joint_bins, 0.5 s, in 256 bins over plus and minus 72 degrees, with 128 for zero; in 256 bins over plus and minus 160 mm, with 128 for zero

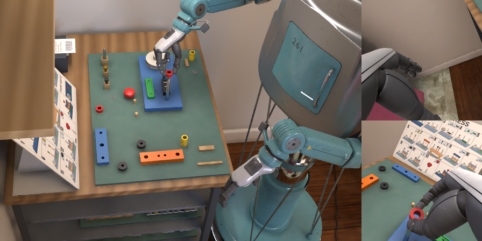R joints -31 30 23 125 50 -55 19, 322 -348 944, 10 41 -91, 97 -23 1, 10, tips 16 29 124, 16 63 125, 6 44 64. L joints 0 6 -25 120 -12 -81 25, 390 124 921, 0 0 -100, -100 0 0, 96, tips 15 12 123, 21 -106 124, 4 -106 125. Torso joints 429. Base. Camera 1028 626 2105, -41 -51 -76, -83 55 8

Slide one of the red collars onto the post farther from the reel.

129 126 123 121 127 135 122 0 128 128 128 128 128 128 128 128 128 128 128 128 128 128 128 128 255 128 128 128 128 128 128 128 128 128 128 128 128 128
